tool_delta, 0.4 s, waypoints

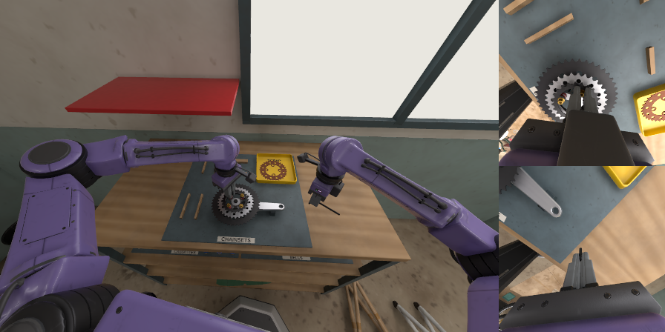R 218 474 301, 0 100 0, 64 0 77, 4. L -72 511 358, 0 100 0, 60 0 80, 9. Base. Head 13 46. Camera 598, 0 72 70, 100 0 0

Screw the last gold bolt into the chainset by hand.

R500500500500500500496 L500500500500500609491 B500500500 E500500
